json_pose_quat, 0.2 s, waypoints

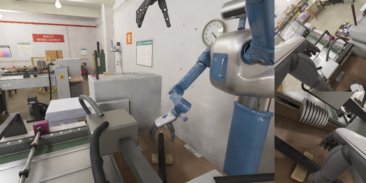R 577 130 1136, -1 -2 -100, 99 -12 -1, 110, tips 21 1 177, 30 132 178, 6 132 178, -18 133 173, -39 134 152. L 652 123 1867, 0 0 -100, -100 0 0, 136, tips 21 16 175, 30 -148 177, 6 -149 178, -18 -150 173, -40 -147 146. Camera 785 1017 1725, -4 -96 -27, -100 4 -1
{"right": {"position": [0.577, 0.130, 1.136], "rotation": [0.004, 0.750, 0.662, -0.013], "gripper": 0.110, "thumb": [0.021, 0.001, 0.177], "index": [0.030, 0.132, 0.178], "middle": [0.006, 0.132, 0.178], "ring": [-0.018, 0.133, 0.173], "little": [-0.039, 0.134, 0.152]}, "left": {"position": [0.652, 0.123, 1.867], "rotation": [0.001, 0.707, -0.707, -0.001], "gripper": 0.136, "thumb": [0.021, 0.016, 0.175], "index": [0.030, -0.148, 0.177], "middle": [0.006, -0.149, 0.178], "ring": [-0.018, -0.150, 0.173], "little": [-0.040, -0.147, 0.146]}}

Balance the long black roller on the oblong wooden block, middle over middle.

{"done": true}
